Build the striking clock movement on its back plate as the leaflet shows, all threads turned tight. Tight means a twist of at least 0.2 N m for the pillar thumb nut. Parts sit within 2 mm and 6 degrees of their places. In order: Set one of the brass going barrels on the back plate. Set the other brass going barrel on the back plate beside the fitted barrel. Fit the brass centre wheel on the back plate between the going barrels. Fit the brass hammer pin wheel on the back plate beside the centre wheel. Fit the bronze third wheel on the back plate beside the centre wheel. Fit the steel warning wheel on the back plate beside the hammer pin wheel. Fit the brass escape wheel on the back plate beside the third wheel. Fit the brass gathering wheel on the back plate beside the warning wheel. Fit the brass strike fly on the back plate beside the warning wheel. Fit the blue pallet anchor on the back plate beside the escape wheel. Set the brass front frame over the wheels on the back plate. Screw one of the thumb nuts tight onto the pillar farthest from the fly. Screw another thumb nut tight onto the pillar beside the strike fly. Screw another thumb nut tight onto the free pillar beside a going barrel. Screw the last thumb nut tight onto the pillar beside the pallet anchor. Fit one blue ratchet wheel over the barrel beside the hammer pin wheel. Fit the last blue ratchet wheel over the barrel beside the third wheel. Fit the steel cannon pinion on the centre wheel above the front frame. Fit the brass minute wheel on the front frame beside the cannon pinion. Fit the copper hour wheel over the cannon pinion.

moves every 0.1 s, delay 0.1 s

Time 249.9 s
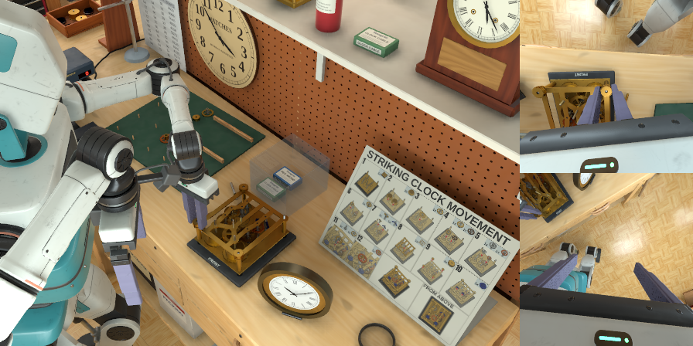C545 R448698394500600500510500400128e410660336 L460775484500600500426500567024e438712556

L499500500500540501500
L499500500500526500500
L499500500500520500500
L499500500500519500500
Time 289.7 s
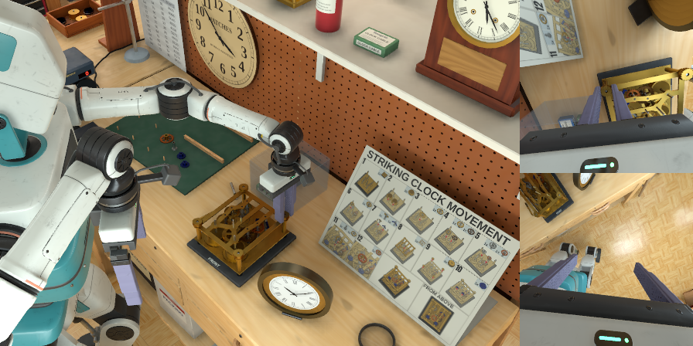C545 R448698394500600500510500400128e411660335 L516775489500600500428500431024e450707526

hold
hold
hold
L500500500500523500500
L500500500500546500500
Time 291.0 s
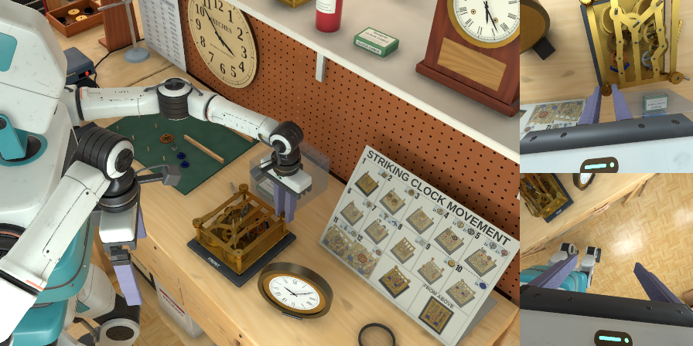C545 R448698394500600500510500400128e411660335 L516775489500600500439500579024e450707525

L499500500500556500500
L499500500500556500500
L499500501500555500500
L499500501500555500500
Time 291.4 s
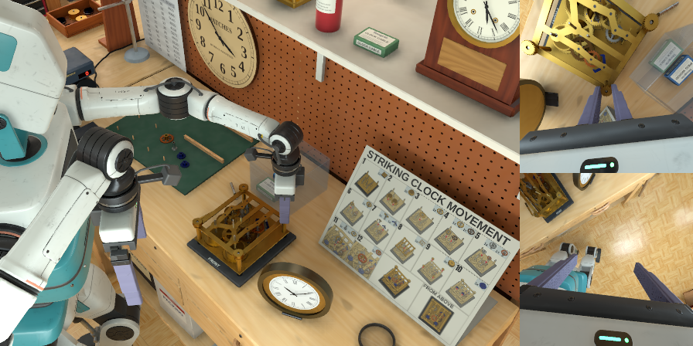C545 R448698394500600500510500400128e411660335 L516775489500600500517500599024e450706526

L499500501500555500500
L499500501501556500500
L499500501501556500500
L499500501501555500500
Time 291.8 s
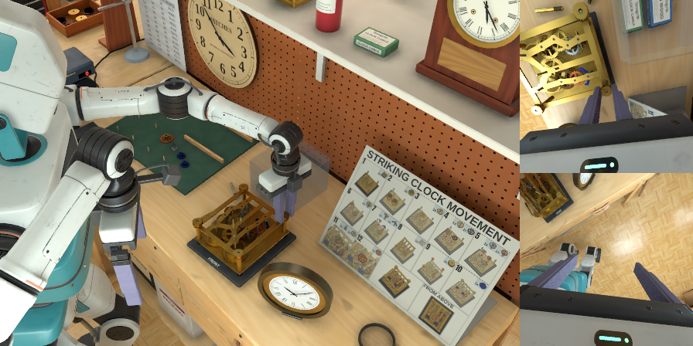C545 R448698394500600500510500400128e411660335 L516775489501600499584500554024e450706526

L499500501501555500500
L499500501501556500500
L500500501501556500500
L500500501500556500500
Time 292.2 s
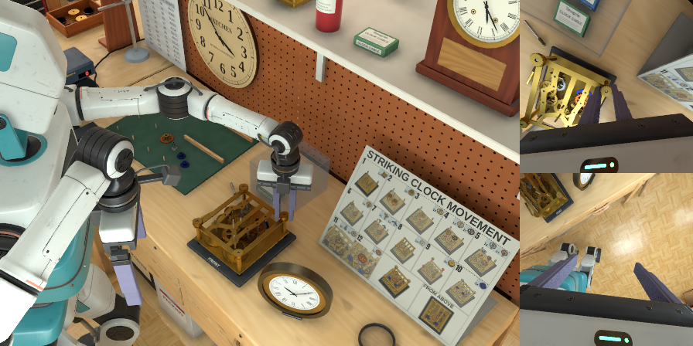C545 R448698394500600500510500400128e411660335 L516775489500600500597499474024e450706526

L500500501500556500500
L499500500500554500500
L499500500501541500500
L500500501501527500500
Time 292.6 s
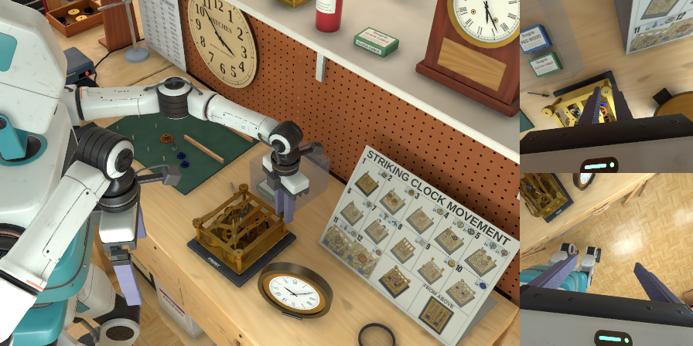C545 R448698394500600500510500400128e411660335 L516775489500600499550499413025e450706526

L500500501500520500500
L500500500500494500500
hold
hold
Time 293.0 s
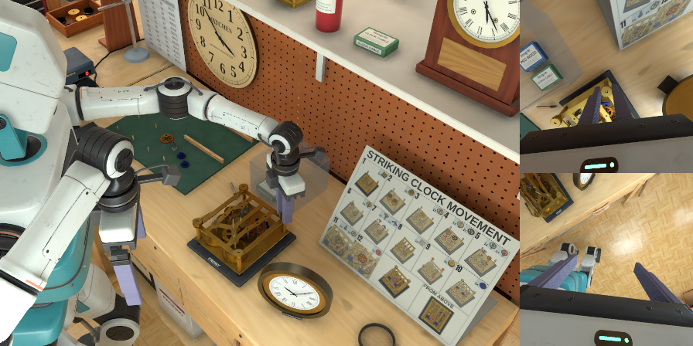C545 R448698394500600500510500400128e411660335 L516775489500600500541500409024e450706526

L500500500
hold
L500500500500501500500
L500500501500507500500
L500500501500514500500
L500500501500522501500
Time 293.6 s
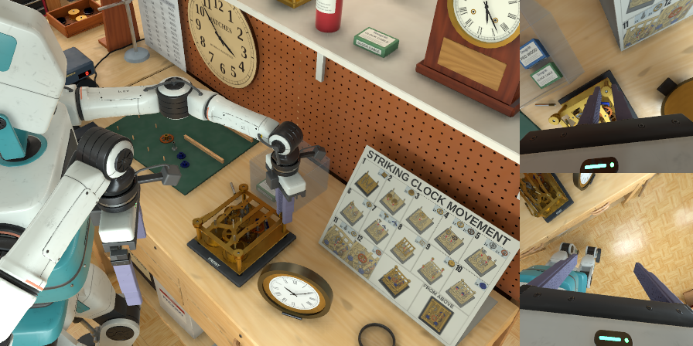C545 R448698394500600500510500400128e411660335 L516775489500600500538500408024e450706526

L499500500500524501500
L499500500500518500500
L500500500500497500500
hold
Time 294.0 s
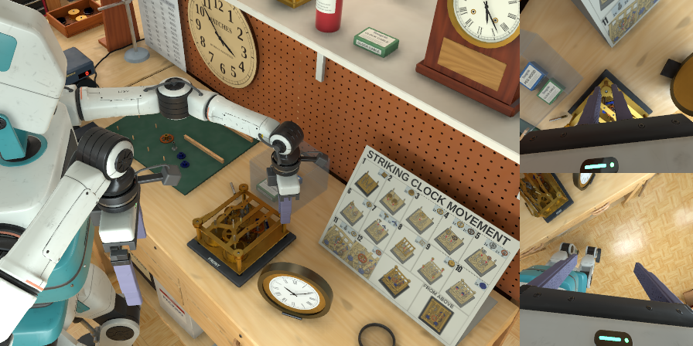C545 R448698394500600500510500400128e411660335 L516775489500600500510500401024e450706525

hold
hold
hold
L500500501500504500500
L500500501500510499500
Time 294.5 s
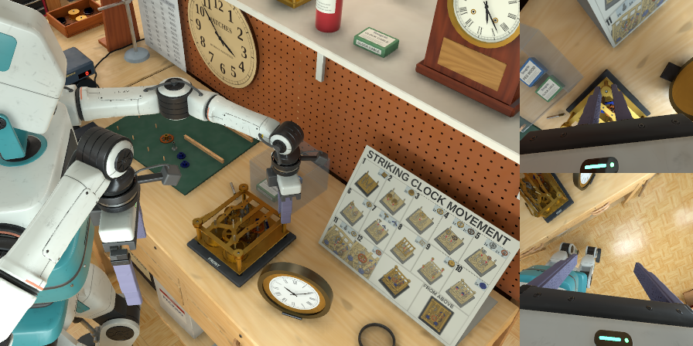C545 R448698394500600500510500400128e411660335 L516775489500600500518500402024e450706525

L500500501500524499500
L500500501501535500500
L500500501501526501500
hold
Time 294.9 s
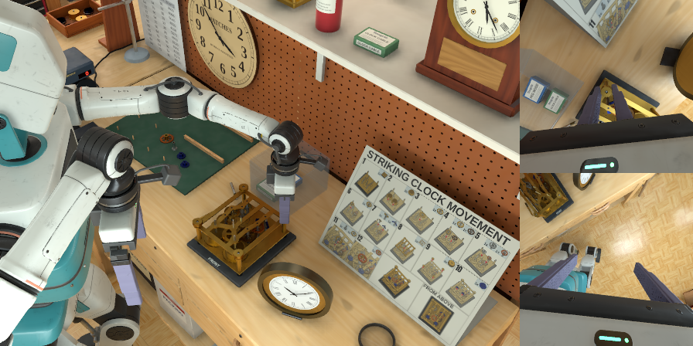C545 R448698394500600500510500400128e411660335 L516775489500600499486500401025e450706526

hold
hold
L500500501500500499510
L500500501500500499507
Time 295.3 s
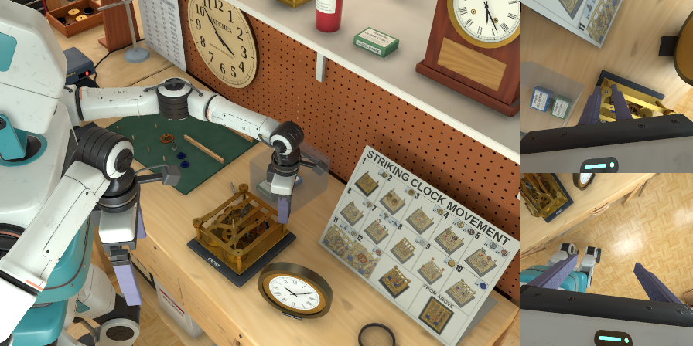C545 R448698394500600500510500400128e411660335 L516775489500600500478500402024e450706525

L500500501500500500500
hold
hold
hold
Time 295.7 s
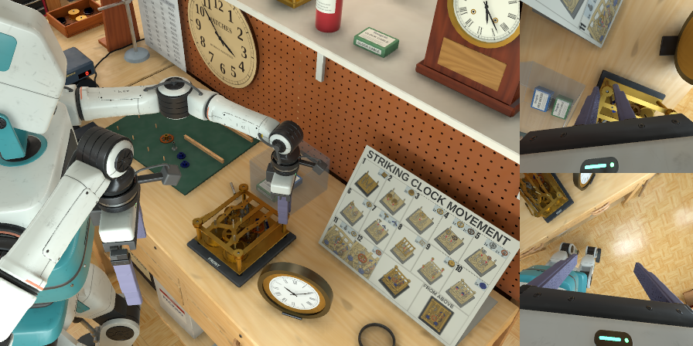C545 R448698394500600500510500400128e411660335 L516775490500600500478500403031e450706526

hold
hold
L500489500500498500500
L498479501500496500500
L489475510500496500500
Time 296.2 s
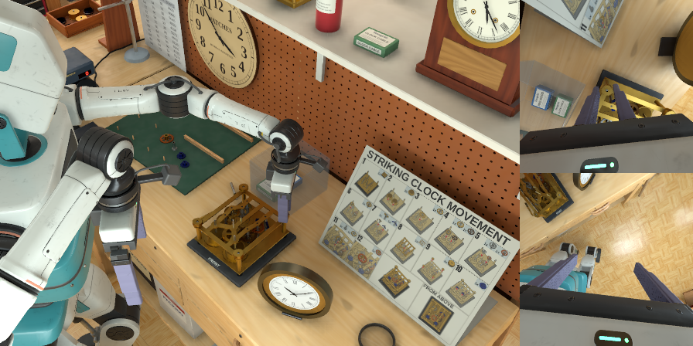C545 R448698394500600500510500400128e411660335 L516772490500600500480500402031e450705526

L478478521500496500500
L467486533500493500500
L459494540500490501500
L456499542499484501500
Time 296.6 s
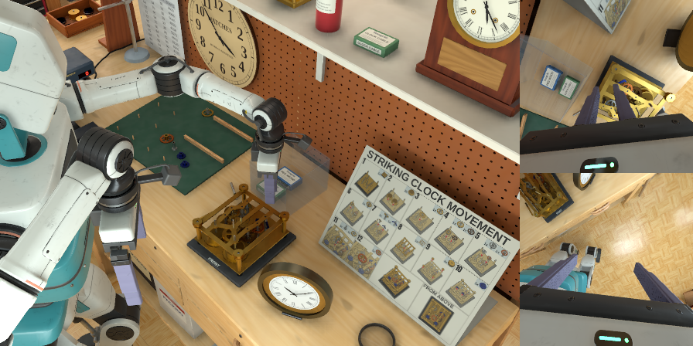C545 R448698394500600500510500400128e411660335 L505765500501600500489501401031e445701541

L456500542499479501500
L455501543500477501500
L455502543500476502500
L456503543500476502500
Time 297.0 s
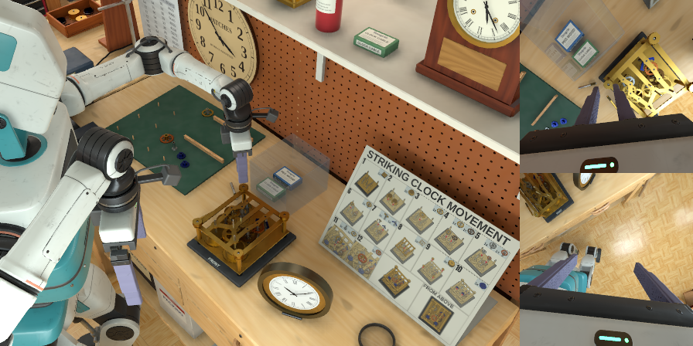C545 R448698394500600500510500400128e411660335 L486764518502600500519500402031e431702565

L456505542500476501500
L455507542500476501500
L456509542500476501500
L457512542500476501500
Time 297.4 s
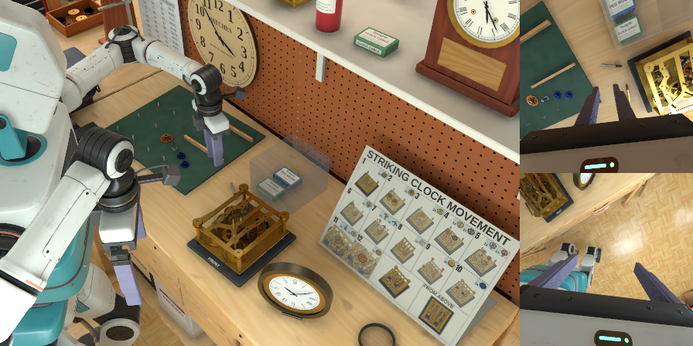C545 R448698394500600500510500400128e411660335 L467767536501600500552500415031e410703582

L458516541500476501500
L460523539500477501500
L464529535500478501500
L472532526500481501500
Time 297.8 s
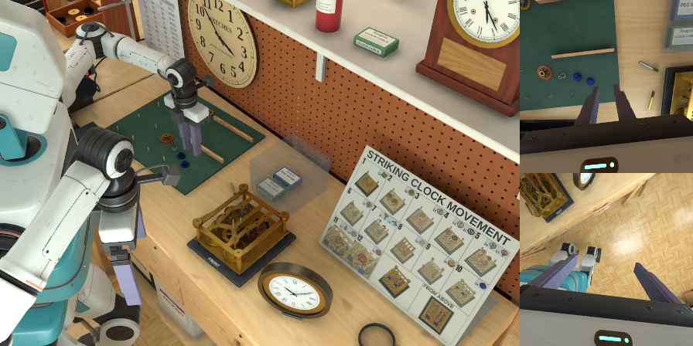C545 R448698394500600500510500400128e411660335 L449775554501600500579499438031e386705590

L481533517500485501500
L490529510500492501500
L496522504
L499512501
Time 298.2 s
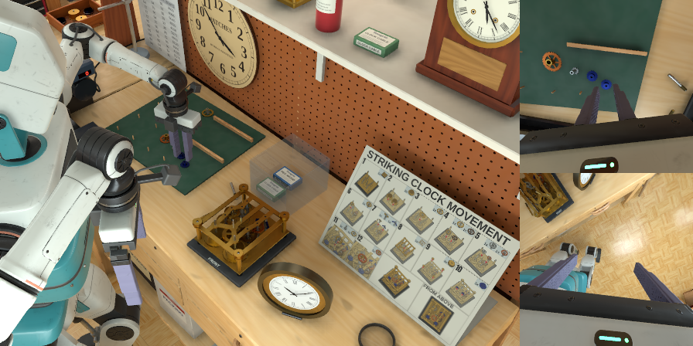C545 R448698394500600500510500400128e411660335 L442788560500600500588500453031e375706591

L500504500
hold
hold
L501505500
L502510500
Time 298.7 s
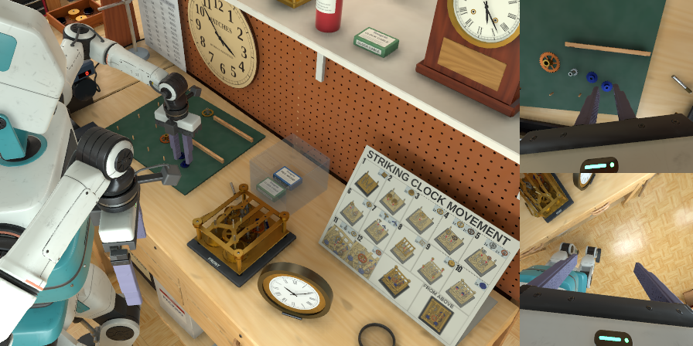C545 R448698394500600500510500400128e411660335 L442790560500600500588500453031e376707591

L501511501
L500509500
L500505500500500499500
hold
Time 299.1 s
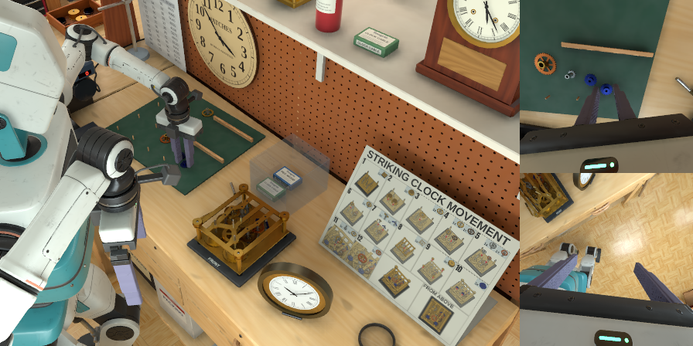C545 R448698394500600500510500400128e411660335 L442794560500600500588500453031e377707591

L500500500
L500500500500500500476
hold
hold
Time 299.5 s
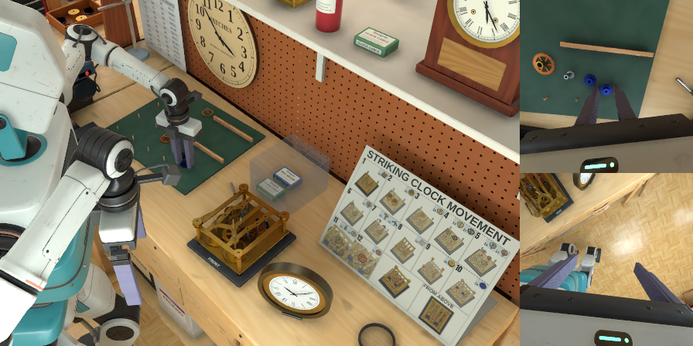C545 R448698394500600500510500400128e411660335 L442795560500600500588500453031e377707591

hold
hold
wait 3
L500488499
L501476497
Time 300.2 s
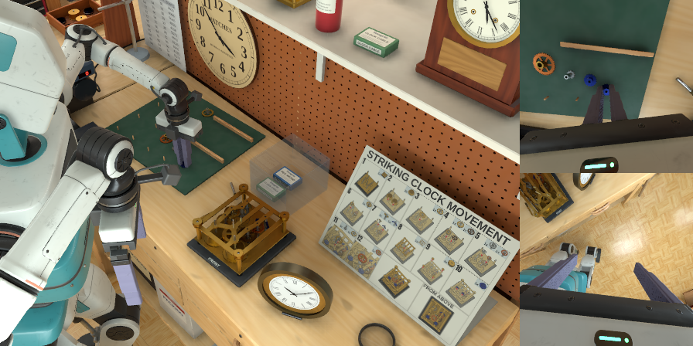C545 R448698394500600500510500400128e411660335 L442795561500600500588500453013e377707591

L504466490500499500500
L508462479500498501500
L513463465500496501500e530496498
L518468453500493500500e543495495
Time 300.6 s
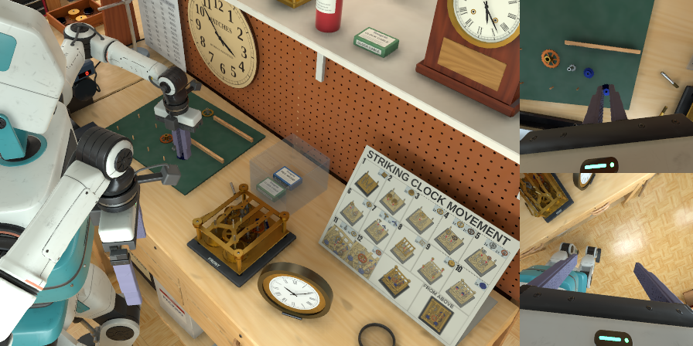C545 R448698394500600500510500400128e411660335 L444781556501600500589500455013e378706591

L520476446500492500500e551495490
L521483443500492500500e556496485
L522487442499491500500e556495477
L522491441499491500500
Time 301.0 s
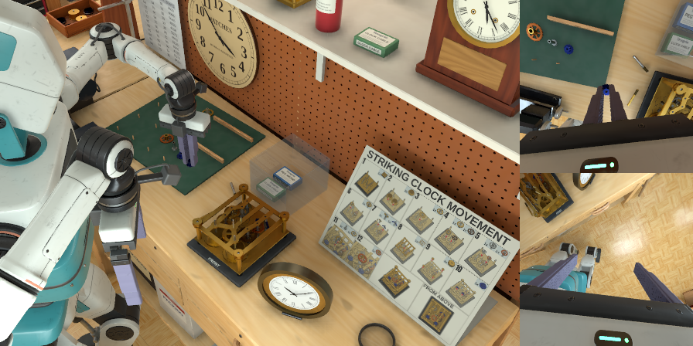C545 R448698394500600500510500400128e411659335 L453770534500600501594500465013e400704586

L522494441499491500500
L522496441499491499500
L521498442499492499500
L521499444499494499500
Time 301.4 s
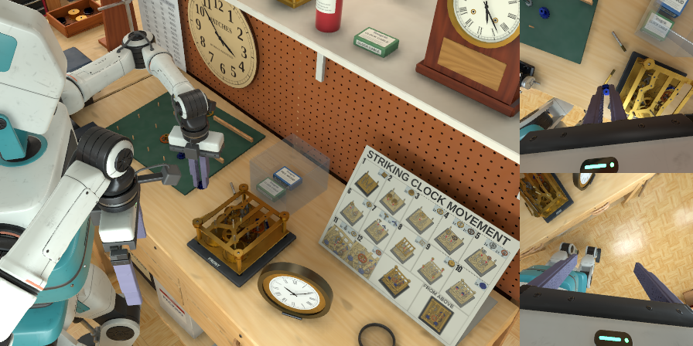C545 R448698394500600500510500400128e411660335 L462767508499600501598501478013e424703572

L518500451e532498460
L515502461499499499500e523498467
L509507478e512501481
L504512491
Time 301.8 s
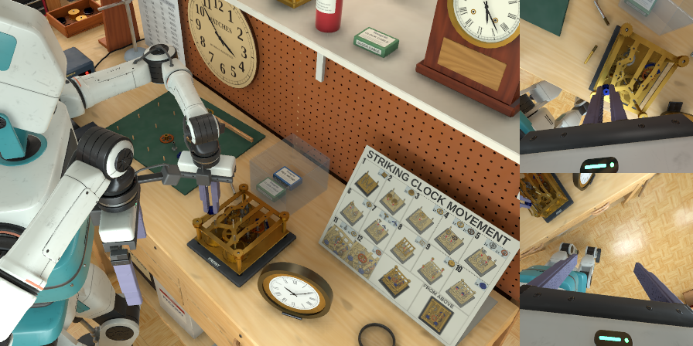C545 R448698394500600500510500400128e411659335 L470767487500600501599500483013e439702555

L502509498
L501503500500500500500
hold
hold
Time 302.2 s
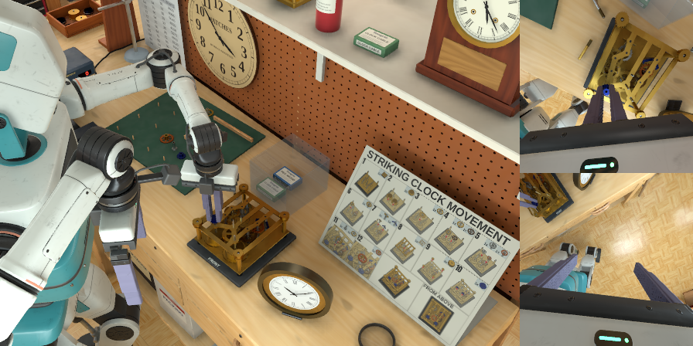C545 R448698394500600500510500400128e411660335 L471770484500600500599500484013e440703553

L499500501
hold
L500501501
L500504501
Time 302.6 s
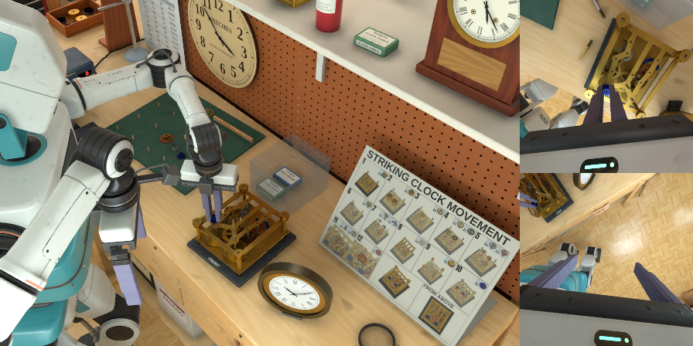C545 R448698394500600500510500400128e411660335 L471770485500600500599500484013e440703553

L500506501
L500506500
L499506501
L500506501
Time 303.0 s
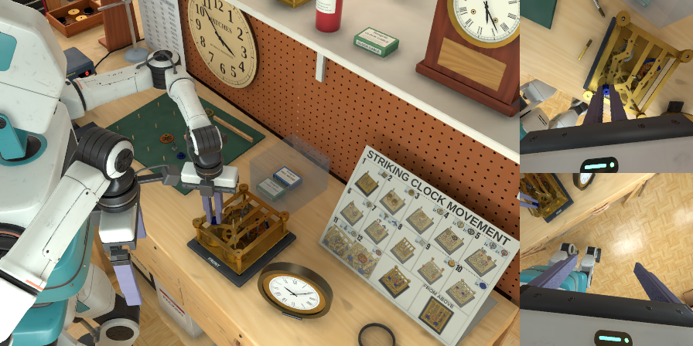C545 R448698394500600500510500400128e411660335 L471773485500600500599500484013e440704553

L500506501
L499506501
L499505501
L499503501
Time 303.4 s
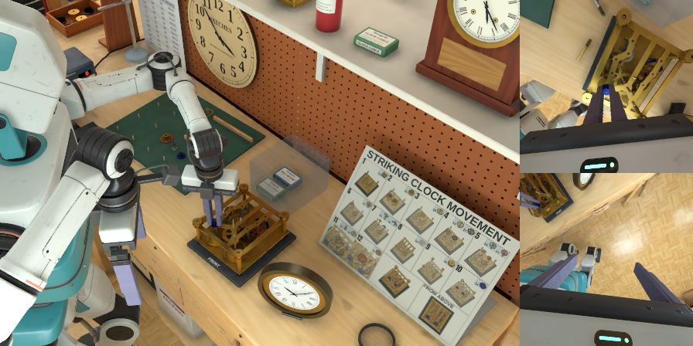C545 R448698394500600500510500400128e411660335 L471775485500600500599500484013e440706553

hold
hold
L499501501500500500510
L499501501500500500506
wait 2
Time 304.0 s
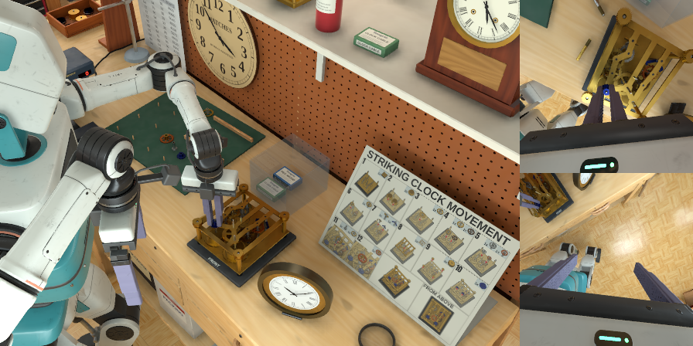C545 R448698394500600500510500400128e411660335 L471775485501600500599499484013e440706553

hold
hold
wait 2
L500490500
L499480502500500500510
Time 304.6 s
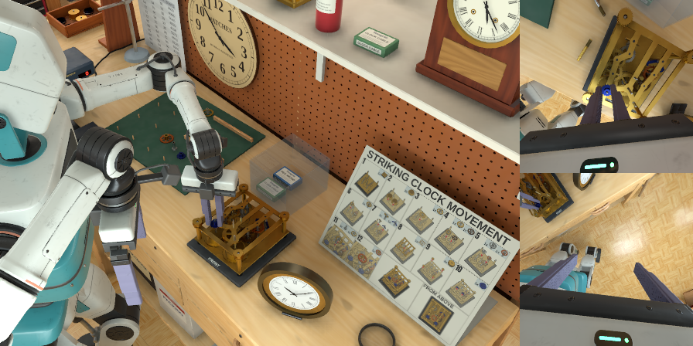C545 R448698394500600500510500400128e411660335 L471775485500600500599500484019e440706553

L494477515
L489481531
L484489544
L480495553
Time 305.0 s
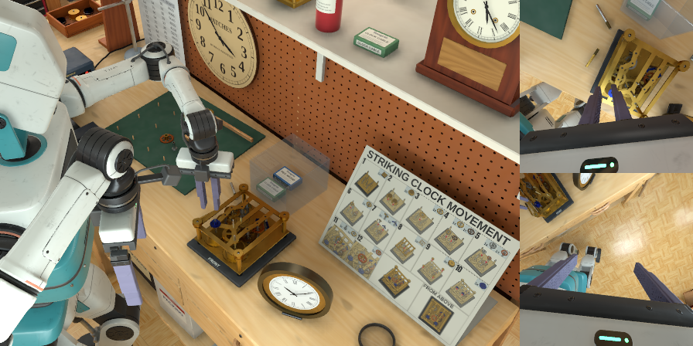C545 R448698394500600500510500400128e411660335 L468766494501600500599499484029e435702559

L478499556
L478500556
L479500556
L479501556
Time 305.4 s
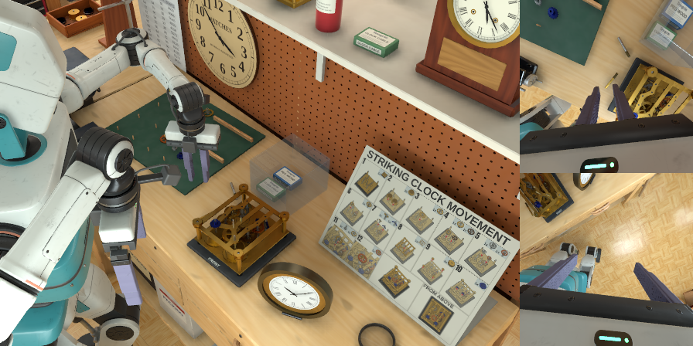C545 R448698394500600500510500400128e411660335 L458766518501600499599499484029e417703578

L479503556
L479505556501500501500
L479508555
L479511555
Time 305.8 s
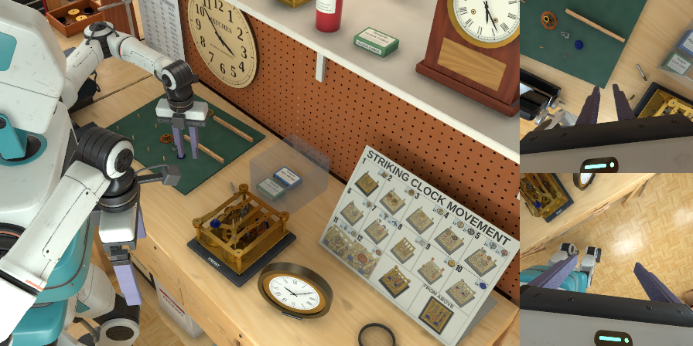C545 R448698394500600500510500400128e411660335 L449767543501600499599499483029e393704589

L480517553
L482522549
L486527538
L490530527
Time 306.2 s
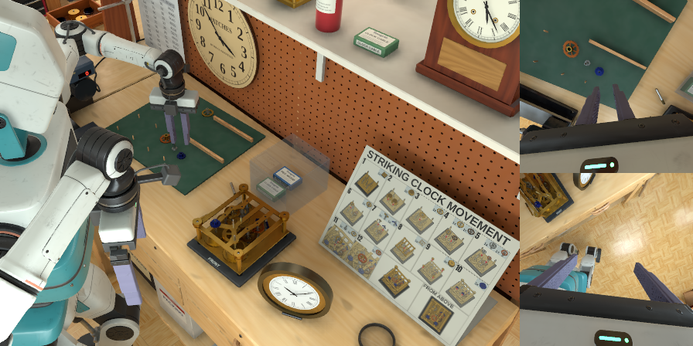C545 R448698394500600500510500400128e411660335 L441775565500600500599500484029e372704591

L494527515
L497521506
L500512502
hold
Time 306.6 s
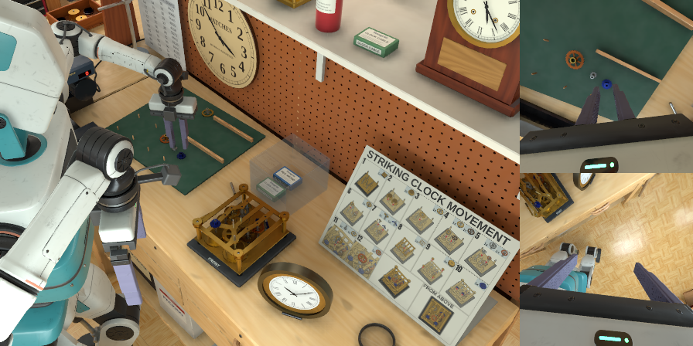C545 R448698394500600500510500400128e411660335 L438786570500600500599500483029e367704591

hold
hold
hold
L500506499
L500512499
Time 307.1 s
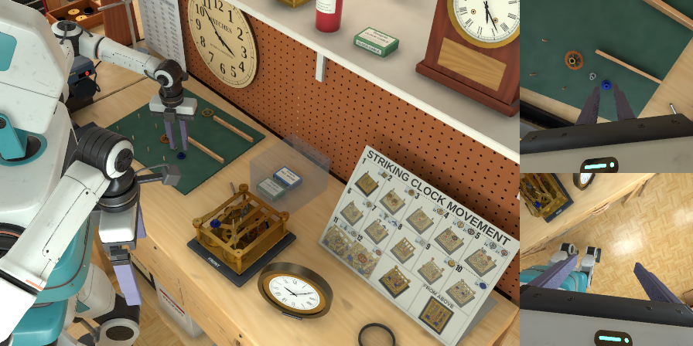C545 R448698394500600500510500400128e411660335 L439787570500600500599500484029e368705591

L500515500
L501515501
L501513500
L500509500
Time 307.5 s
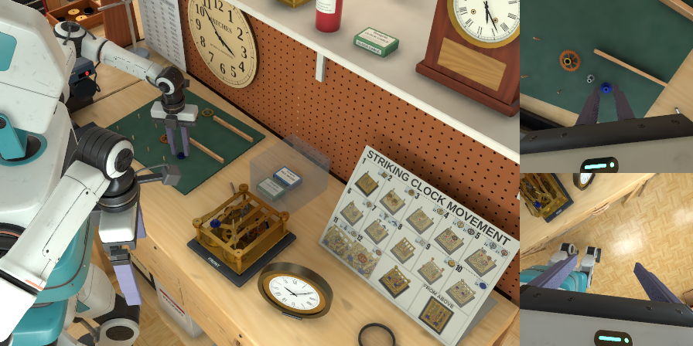C545 R448698394500600500510500400128e411660335 L439793570500600500599500484029e369705591

L500505500
hold
L500500500
L500499500500500500477
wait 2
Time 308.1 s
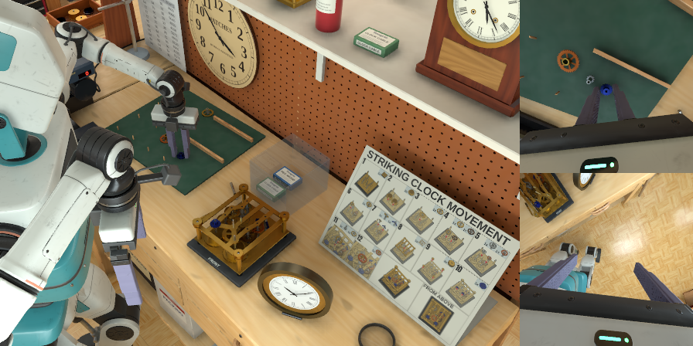C545 R448698394500600500510500400128e411660335 L439795570500600500599500484029e370706591

hold
hold
hold
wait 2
L500489499
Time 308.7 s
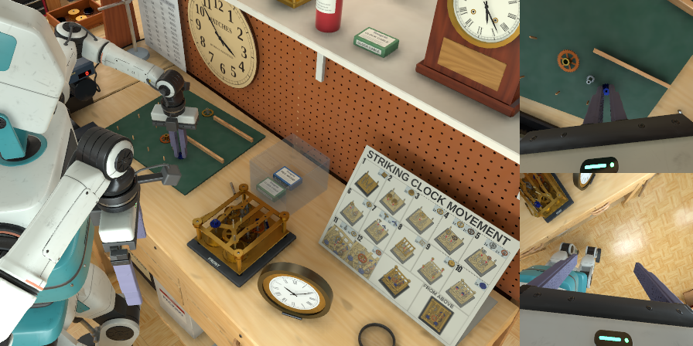C545 R448698394500600500510500400128e411660335 L439795570500600500599500484013e370705591

L501476497
L505466490
L509461481
L516462467500502501500
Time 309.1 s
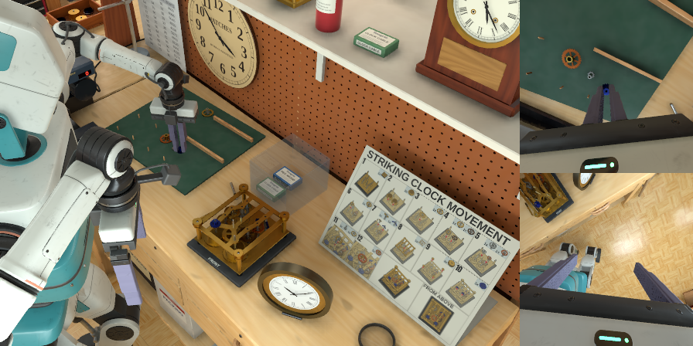C545 R448698394500600500510500400128e411660335 L439786568501600500599499484013e369705591

Re499500500 L521467455500504501500e540499499
L524475448500506500500e550497495
L525481445500506500500e554496491
L525487443499506500500e558496484
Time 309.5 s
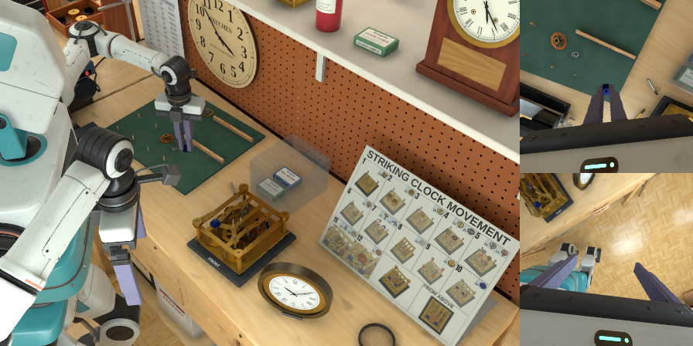C545 R448698394500600500510500400128e410660335 L448771550500600501598500478013e384704590

L526490442499506500500e558496480
L527494442499507500500e557495474
L527496442499507499500e555496468
L526497442499506499500
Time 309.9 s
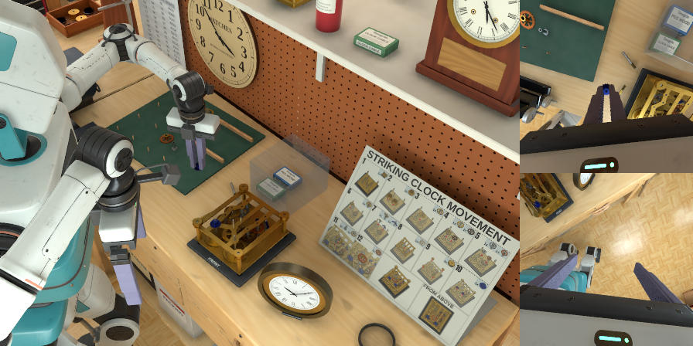C545 R448698394500600500510500400128e410660335 L459767525499600501595501469013e410702582

L526498442499506499500
L527499442499506499500
L527500442500506499500
L526500443500505499500
